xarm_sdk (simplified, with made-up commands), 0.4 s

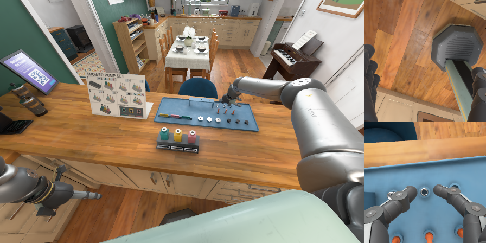R 771 -502 991, 52 -26 -82, -38 -92 5, 22, tips 0 -20 144, 23 103 129, 0 19 146, -23 103 129. L 299 361 1039, 0 0 -100, 0 -100 0, 126, tips 0 76 145, 23 -74 147, 0 -74 147, -23 -74 147. Base. Camera 132 -17 1589, 65 -14 -75, -22 -98 0
right.set_servo_cartesian([770.9, -501.8, 991.0, 176.5, -35.2, -20.2])
right.set_gripper_position(145)
right.move_thumb(0.0, -20.4, 144.5)
right.move_index(23.0, 102.6, 129.0)
right.move_middle(0.0, 18.9, 146.4)
right.move_ring(-23.0, 102.6, 129.2)
left.set_servo_cartesian([298.7, 360.6, 1038.7, -179.8, -0.1, 0.0])
left.set_gripper_position(850)
left.move_thumb(0.0, 75.7, 144.9)
left.move_index(23.0, -74.1, 146.5)
left.move_middle(0.0, -74.1, 146.5)
left.move_ring(-23.0, -74.1, 146.5)
base.move(0.0, 0.0, 0.0)

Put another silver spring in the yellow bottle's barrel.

right.set_servo_cartesian([771.1, -499.9, 991.0, 176.5, -35.2, -20.2])
right.move_thumb(0.0, -21.3, 144.4)
right.move_index(23.0, 102.2, 129.6)
right.move_middle(0.0, 19.0, 146.3)
right.move_ring(-23.0, 102.7, 129.5)
left.set_servo_cartesian([298.8, 360.7, 1038.7, -179.9, -0.1, 0.0])
base.move(0.0, -0.2, 0.0)
